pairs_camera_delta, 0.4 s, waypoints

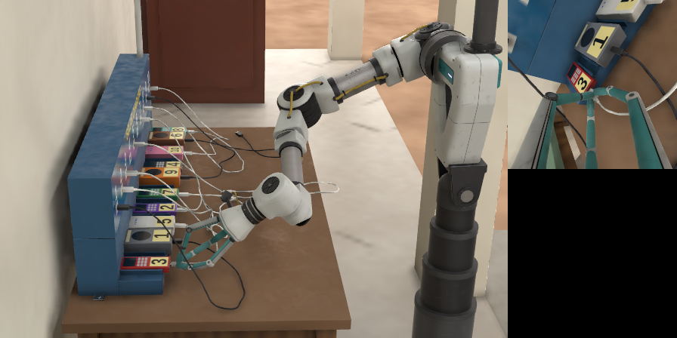R -174 218 1971, -80 55 23, 60 71 36, 2, tips 0 -1 196, 9 3 199, -10 2 199. Base. Camera 1052, 0 -91 -40

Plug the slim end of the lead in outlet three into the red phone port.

position x=-10 y=-1 z=+2 rotation rx=+0.1 ry=+0.1 rz=+0.3 grip=+14 thumb thumb_x=+0 thumb_y=+8 thumb_z=-3 index index_x=-24 index_y=-13 index_z=-11 middle middle_x=+26 middle_y=-9 middle_z=-11 | base forward=+0 left=+0 turn_left=+0.0
